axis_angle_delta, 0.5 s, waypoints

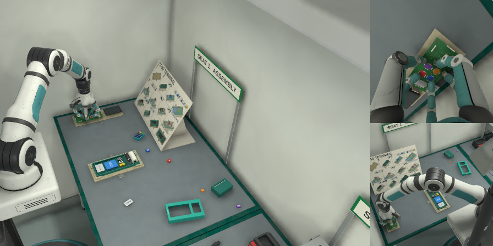R 418 529 29, 0 0 -100, 31 95 0, 59, tips 0 -39 146, 28 -9 144, 22 31 147, -20 28 146, -33 -12 146. Base. Camera 139 -924 1182, 40 65 -64, 88 -47 7

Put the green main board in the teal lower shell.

position: 0.0 -0.2 1.3; gripper: 4.4; thumb: 0.0 1.6 -0.7; index: -1.4 0.4 -0.6; middle: -1.5 -2.2 -1.1; ring: 1.2 -1.7 -0.9; little: 1.9 0.7 -0.9
base: 0.0 0.0 0.0
